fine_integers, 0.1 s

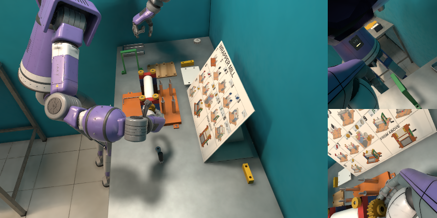R 219 -479 151, 11 96 -27, 68 -27 -68, 30, tips 14 23 124, 24 69 126, 5 67 125, -10 43 55. L 364 -74 232, 0 0 -100, 94 -34 0, 26, tips 15 -18 124, 15 -75 125, 6 -43 74, -10 -40 66. Base. Camera 11 -1168 878, 25 66 -71, 90 -42 -7
21874,-47921,15126,-17887,-6218,-6175,2977,1433,2314,12446,2396,6903,12570,522,6680,12525,-983,4282,5518,36407,-7406,23207,-25692,-18066,69,2629,1526,-1802,12448,1495,-7518,12532,642,-4345,7408,-986,-4038,6590,0,0,0

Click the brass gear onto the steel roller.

21514,-48385,10557,-17318,-5209,-6268,1517,1949,6699,10456,2065,4420,11671,491,4576,11515,-979,4199,5569,36423,-7416,23288,-25699,-18065,57,2700,1529,-1787,12448,1462,-7523,12532,639,-4337,7408,-984,-4038,6599,-3,-5,0
